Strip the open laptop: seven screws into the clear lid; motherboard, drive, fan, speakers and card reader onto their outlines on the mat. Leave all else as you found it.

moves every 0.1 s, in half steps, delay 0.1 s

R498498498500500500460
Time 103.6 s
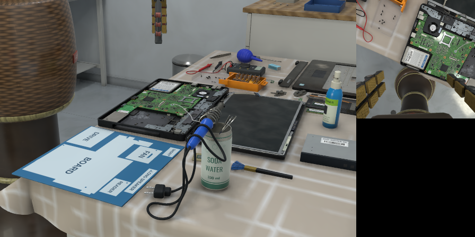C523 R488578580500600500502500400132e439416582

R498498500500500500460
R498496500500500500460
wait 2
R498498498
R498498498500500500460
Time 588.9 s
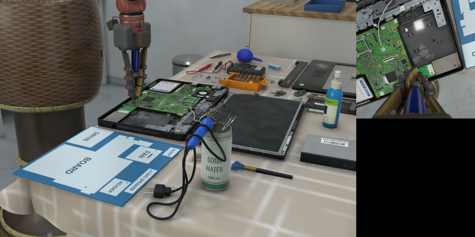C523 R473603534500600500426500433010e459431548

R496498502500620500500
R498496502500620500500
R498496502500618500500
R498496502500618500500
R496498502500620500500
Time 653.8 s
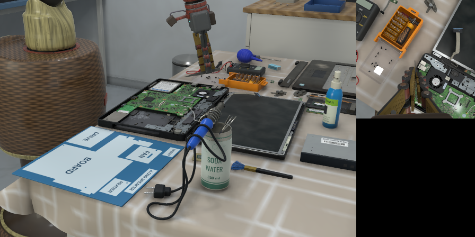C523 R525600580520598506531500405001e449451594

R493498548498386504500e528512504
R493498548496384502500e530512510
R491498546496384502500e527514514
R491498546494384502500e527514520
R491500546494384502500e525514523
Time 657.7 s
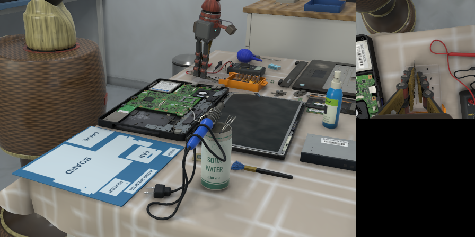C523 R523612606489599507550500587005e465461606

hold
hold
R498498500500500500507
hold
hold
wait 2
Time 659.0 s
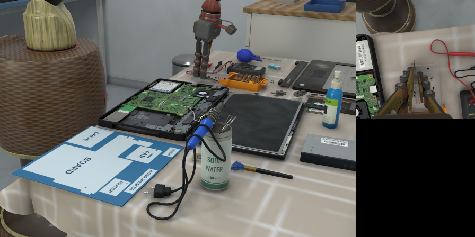C523 R522612606489599507550500587006e465461605

hold
R498496500500500500508
hold
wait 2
R498498498
hold
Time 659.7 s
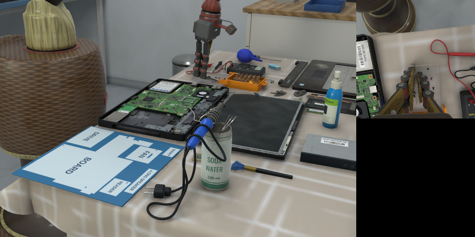C523 R522612606489599507550500587011e465461606

hold
hold
R498498500500500500495
hold
hold
hold
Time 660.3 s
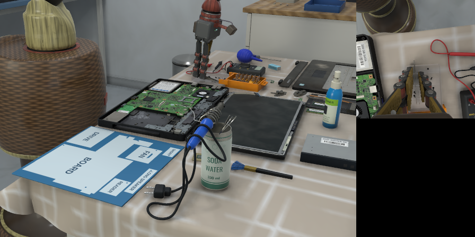C523 R522612606488599507550500587012e466461606

hold
hold
hold
hold
R498496498500500500507
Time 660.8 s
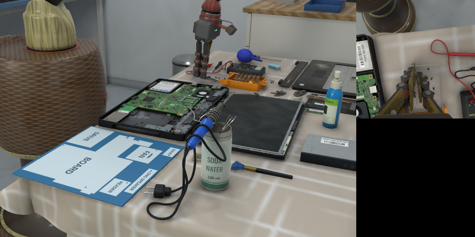C523 R522612606488599506550500587005e466461606

hold
hold
hold
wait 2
R498498500500500498495
hold
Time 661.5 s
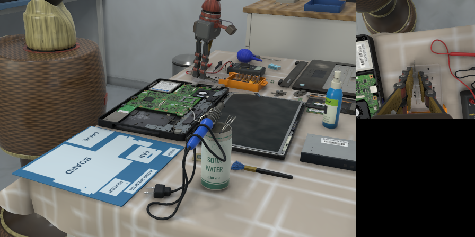C523 R522612606488599506550500587012e465461606

R498498500500500500500
hold
hold
hold
hold
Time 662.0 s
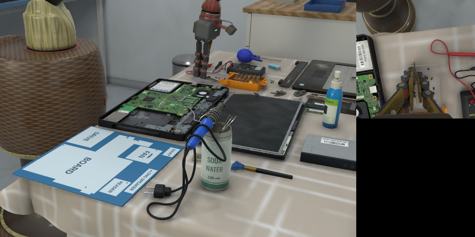C523 R522612606488599506550500587005e466461606

hold
R496476502
R492452502500504500500
R486434495500526500500
R485436485502552500500
R490458471504584502500
R496482460504604504500
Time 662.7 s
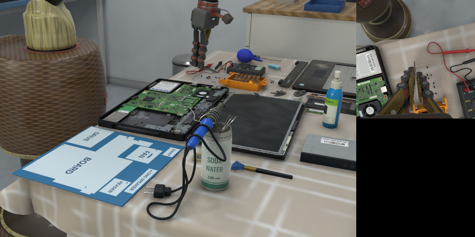C523 R520600605491599510569499572005e456453604

R501498454504616504500
R503498452504618502500
R499498454504618500500
R499498454504618498500
R499498454502618498500
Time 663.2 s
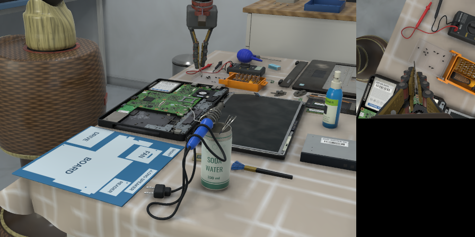C523 R520599594502598518599500490005e452452597

R501498452502618498500
R501498452502618498500
R501498454502616496500
R500496460500602496500
R498498466500588496500
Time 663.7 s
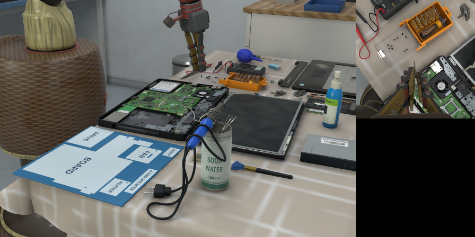C523 R520600582520598509542500409005e446449595

R500498470500580498500
R500498470500574498500
R500498472498570498500
R497498474498568498500
R497498474498568498500
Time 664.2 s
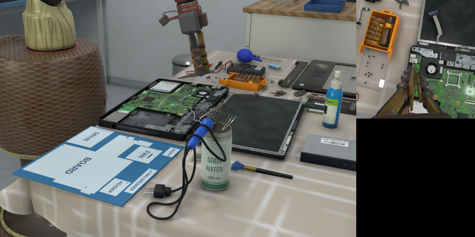C523 R520600573523597492468500405005e446448596

R498498472498570498500
R498496470498572498500
R498496470498576498500
R498498464496590498500
R496500460494602498500
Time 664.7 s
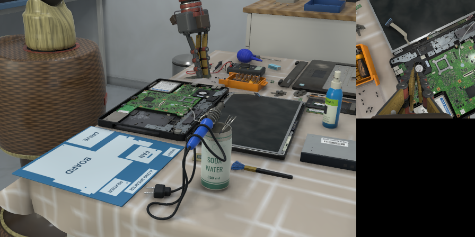C523 R520600566515597479419500442005e448451597

R496504460494600498500
R496508468496586498500
R497518484498556500500
R498526498498526500500
R498520504
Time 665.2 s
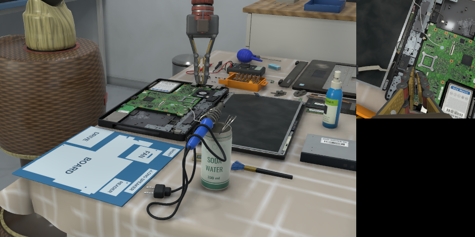C523 R519602559499596471400500506005e455456595

hold
hold
hold
hold
hold
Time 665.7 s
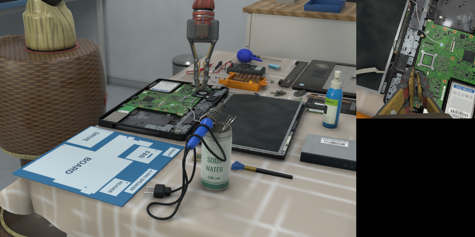C523 R519605559498596470400500508005e457458595

hold
hold
R498496502
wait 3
R498500500
R498502500
R498504502
R498502502
R500502504
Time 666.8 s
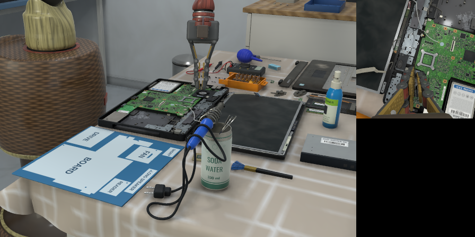C523 R519606559498596471400500508005e457459595

R500500506
hold
hold
hold
R498496500500500500495
hold
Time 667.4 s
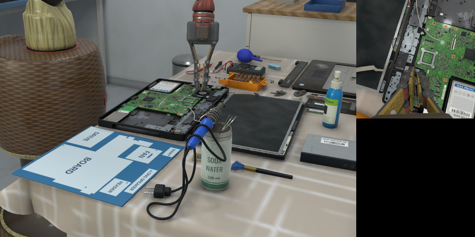C523 R519607560498596470400500508005e458459595

hold
hold
hold
hold
hold
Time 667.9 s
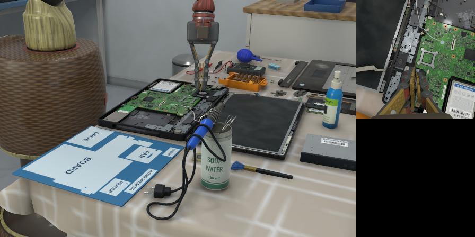C523 R519607560498596470400500508002e458459595

R498494500
R498492500
R500488500
R498486502
R498484502
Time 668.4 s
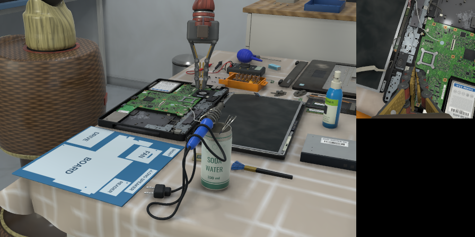C523 R520606560498596470400500508001e457458596

R498484500
R498488500
hold
hold
hold
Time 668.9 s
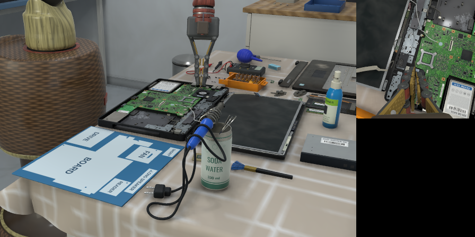C523 R519603560498596470400500508001e456457596

R501482512502472500500
R501470524504440500500
R502472534506412500500
R500488538506400500500
R502498536504404502500
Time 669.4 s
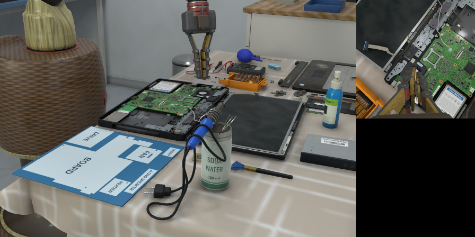C523 R520600565510596474407500464001e450453598

R502498532504414502500
R502498530504422502500
R500498528504426502500
R501498526502428502500
R501498526502428504500
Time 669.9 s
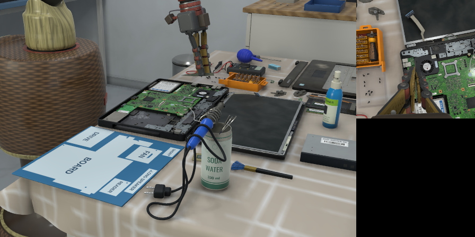C523 R521600573521597489453500412001e446449597

R500498528502426504500
R498498530502424504500
R498498532502420502500
R500498534500412504500
R500498538498400504500e522512497
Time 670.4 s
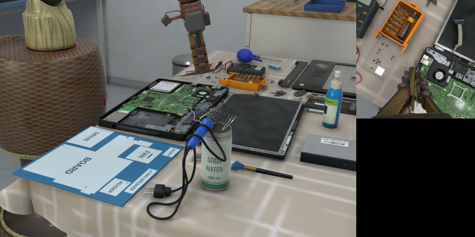C523 R522600582520598505525500403001e447449595

R500498542498390504500e528512500
R500498544498384504500e530514504
R500498544496382504500e532518508
R498500544496382502500e531518514
R500498544496384500500e529514518
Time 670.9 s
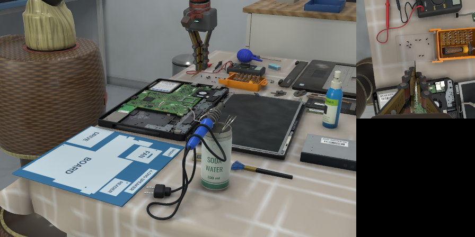C523 R522600591506599514591500459001e452452596

R500498544496384500500e531514524
R500496542496384500500
R500498542496384498500
R498502540496386496500
R500504540496392494500
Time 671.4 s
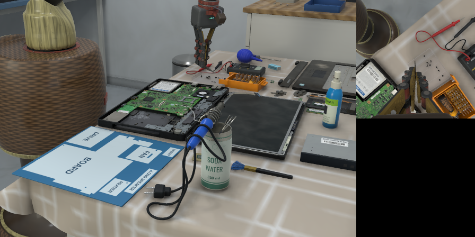C523 R523601602493599509583500556001e457454603

R500520532498414496500
R499540518500450498500
R498552504502480500500
R498544498
R498526498500500498500
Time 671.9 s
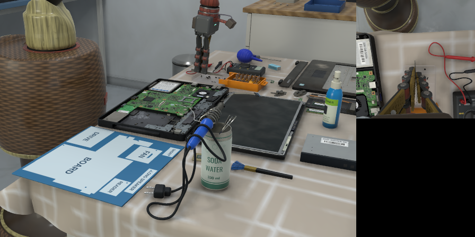C523 R523611608491600504544500590001e464460607

hold
R496506500
hold
hold
R496504500500500498511
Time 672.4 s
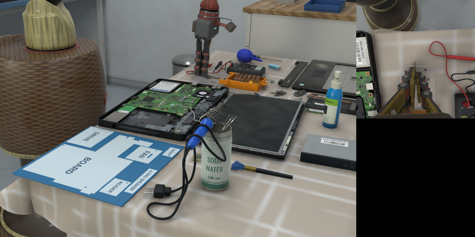C523 R523611608492600504543500590001e465460607

hold
hold
hold
hold
R498502498
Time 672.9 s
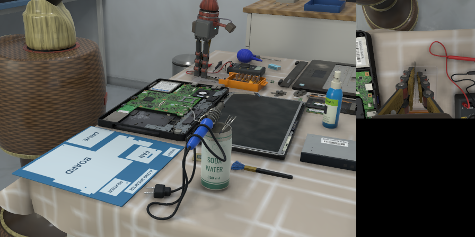C523 R523612608492600504543500590009e464460607

hold
hold
R498498498500502502500
R500496498504502506500
R500494498504500506495
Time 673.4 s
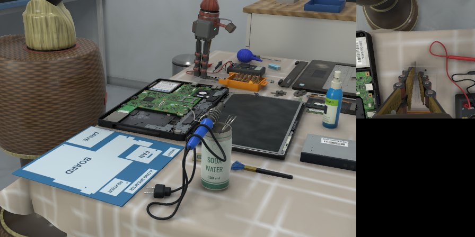C523 R523612608490599505544500590012e465461607

hold
hold
R498496500
hold
hold
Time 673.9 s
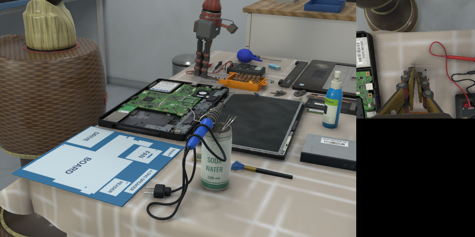C523 R523611608489599506543500590005e466461607

hold
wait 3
R498498496
hold
hold
hold
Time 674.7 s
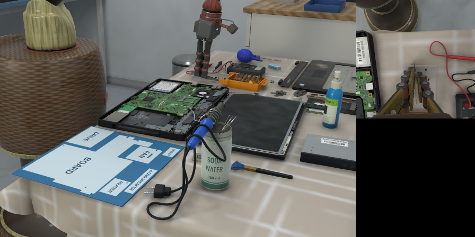C523 R523612608488599506543500590005e466461607

R498496500500500500507
hold
hold
hold
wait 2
R498498498500500500495
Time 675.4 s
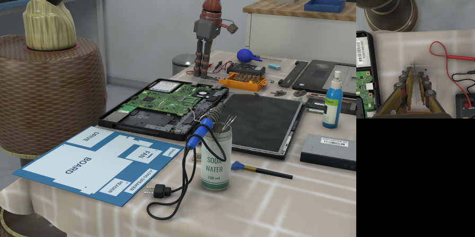C523 R523612608488599505543500590012e466461607

hold
hold
hold
hold
hold
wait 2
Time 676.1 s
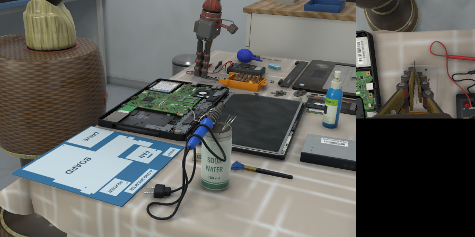C523 R523612607488599505543500590005e466461607

R494474502
R490452501500506500500
R486434495502528500500
R483438485502554502500
R490458469504584504500
R496482458504606504500
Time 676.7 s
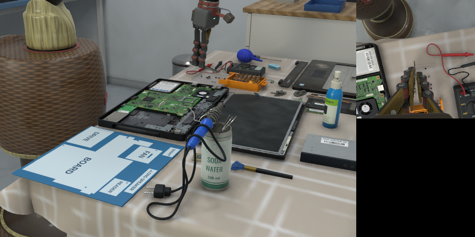C523 R521601607489599508559500581005e458455606

R499498452504618504500
R501500452504620502500
R499498452504618500500
R499498452504618500500
R499498452502618500500
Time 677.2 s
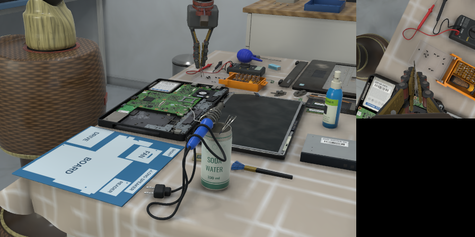C523 R520599594503598518599500485005e451452596

R501498452502620498500
R501498452502620496500
R499498452502618496500
R498498456500604498500
R498498464500590498500
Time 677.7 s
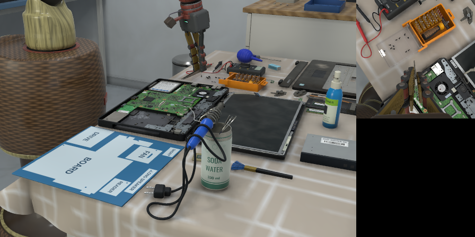C523 R520600582521597509537500407005e446449595

R500498468500582498500
R498500472498576498500
R500498472498568498500
R499498474498564496500
R498496472498566498500
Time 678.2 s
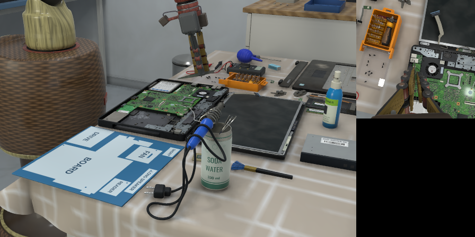C523 R520600574523597493471500404005e446448596

R495498474498570498500
R498496472498572498500
R498498470498574498500
R498498464496588498500
R496500458496602498500
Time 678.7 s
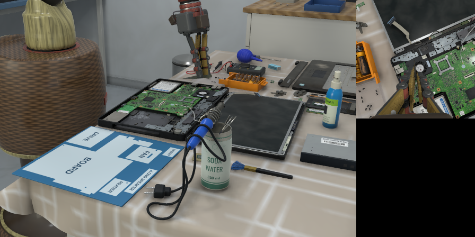C523 R520600566516596479421500439005e448451597

R496502458496604498500
R496506464496594500500
R495518480496562500500
R498524494498530500500
R496520504
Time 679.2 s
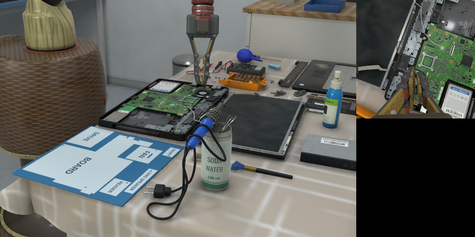C523 R520602558499596471400500505005e455456595

hold
hold
hold
hold
hold
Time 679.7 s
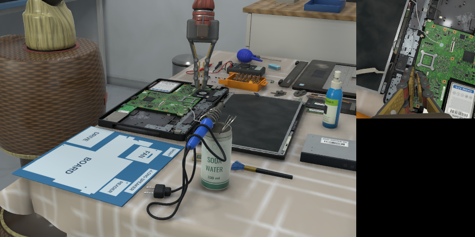C523 R519605559498596471400500508005e457458595

hold
hold
R500496502
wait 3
R498498502
R498500504
R498502504
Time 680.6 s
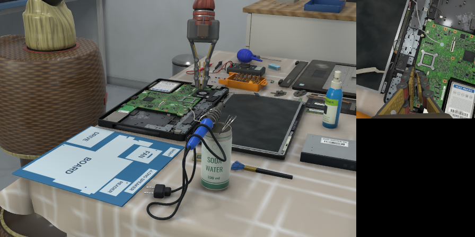C523 R519605559498596471400500508005e457458595

R498502502
R498500504
R498498506
hold
hold
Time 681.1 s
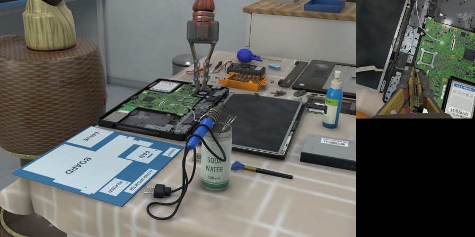C523 R519606560498596471400500508005e457458595

hold
R500496500500502500495
hold
hold
hold
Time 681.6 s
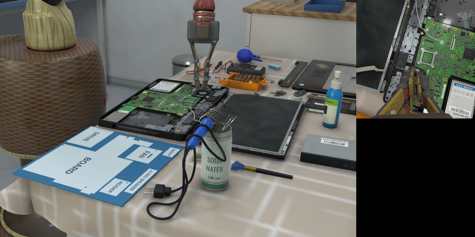C523 R520606560497596471400500509004e458459595

hold
hold
hold
hold
hold
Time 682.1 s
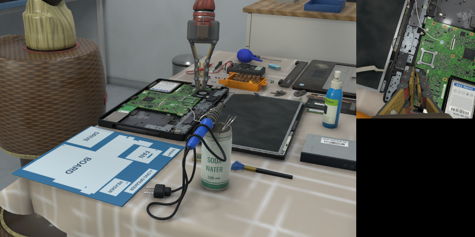C523 R520606560497596471400500509003e457459595

hold
R496494500
R496492500
R496488500
R498486502
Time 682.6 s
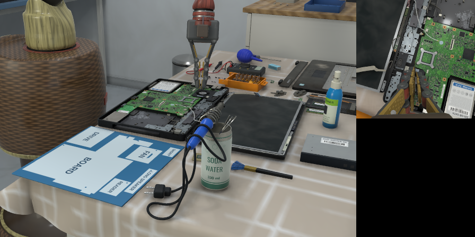C523 R519605560497596471400500509003e457458595

R498484502
R498484500
R498488500
hold
hold
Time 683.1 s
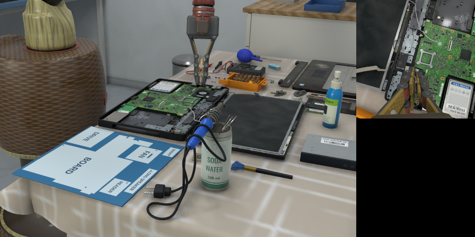C523 R519603560497596471400500509003e455457596

hold
hold
hold
hold
R499480510500470500500
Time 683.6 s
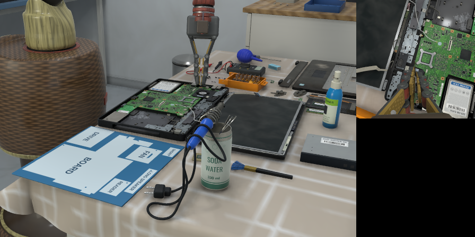C523 R519603560497596471400500509003e455457596

R503468522502438500500
R502470536504410500500
R502488540506398500500
R502498536506402502500
R502500530504414502500
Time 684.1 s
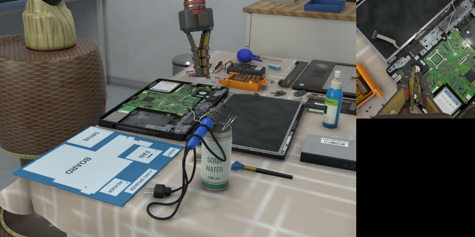C523 R520599568515596479419500441003e446450598

R502498528504422502500
R500498528504424502500
R500498528502426504500
R501498526502428504500
R500498528502426504500
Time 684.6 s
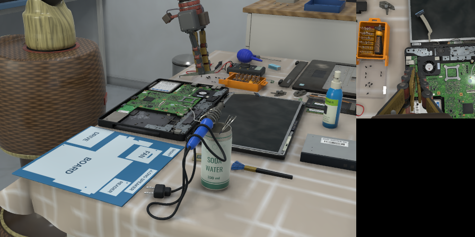C523 R521599575522597492466499406003e445448597

R500498528502420504500
R498498530500418504500
R500498534500410502500
R500498540500398504500e522512495
R500498542498386504500e528514498
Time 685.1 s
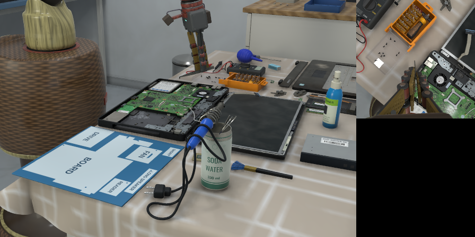C523 R521599583519598507537500407003e446449596

R502498542498382504500e532516504
R500500544496380502500e532518510
R500498544496382502500e533516514
R500496544496382500500e533516520
R500498542496382500500e531514524
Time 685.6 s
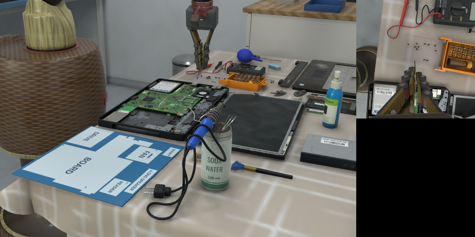C523 R522600595501599515600500494003e454452598

R500500542496380498500
R500498542496380498500
R500500542496384496500
R500502540496388494500
R498518530498410496500
